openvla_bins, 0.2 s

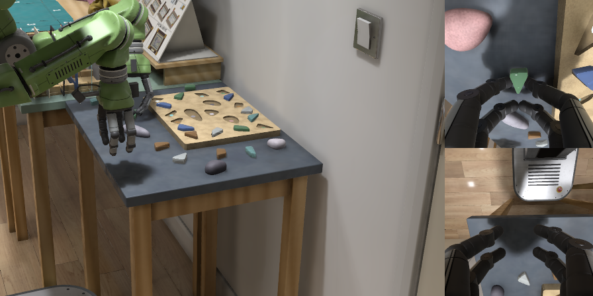R -232 -11 1637, -1 91 42, -40 -39 83, 41, tips 18 -29 146, 18 29 146, -18 28 146, -18 -28 146. L -231 -98 1954, 4 100 9, 98 -5 18, 14, tips 18 14 147, 18 -16 147, -18 -8 144, -18 7 144. Base. Camera 757, 2 -91 -42

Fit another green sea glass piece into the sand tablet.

128 128 128 128 128 128 83 128 128 128 128 128 128 128 128 128 128 128 128 129 123 125 128 128 128 0 128 128 128 128 128 128 128 128 128 128 128 128 128 128 128
